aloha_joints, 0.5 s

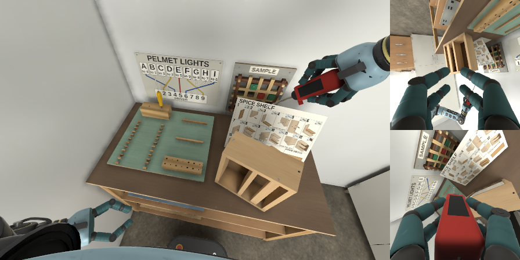R joints 118 71 -95 115 -81 76 12, 496 -244 556, 46 25 -85, -70 -48 -52, 33, tips 20 -23 129, 19 27 130, -19 23 130, -19 -25 131. L joints 65 124 -137 136 -13 36 -70, 181 218 293, 42 -81 -41, 91 39 17, 18, tips 19 17 131, 19 -17 131, -19 -17 131, -19 16 131. Torso joints 912. Base. Head 8 52. Camera 127 10 805, 61 9 -79, 14 -99 0
[1.142, 2.167, -2.389, 2.379, -0.228, 0.621, -1.220, 0.16, 0.019, 0.017, 0.131, 0.019, -0.017, 0.131, -0.019, -0.017, 0.131, -0.019, 0.016, 0.131, 2.065, 1.247, -1.654, 2.005, -1.417, 1.324, 0.205, 0.30, 0.020, -0.023, 0.129, 0.019, 0.027, 0.130, -0.019, 0.023, 0.130, -0.019, -0.025, 0.131, 0.912, 0.000, 0.000, 0.000, 0.139, 0.906]

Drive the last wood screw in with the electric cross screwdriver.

[1.144, 2.166, -2.391, 2.378, -0.227, 0.620, -1.221, 0.16, 0.019, 0.017, 0.131, 0.019, -0.017, 0.131, -0.019, -0.016, 0.131, -0.019, 0.017, 0.131, 2.112, 1.261, -1.744, 2.002, -1.268, 1.807, 0.123, 0.16, 0.018, 0.015, 0.107, 0.019, -0.029, 0.088, -0.019, -0.029, 0.089, -0.019, 0.029, 0.087, 0.912, 0.000, 0.000, 0.000, 0.138, 0.906]
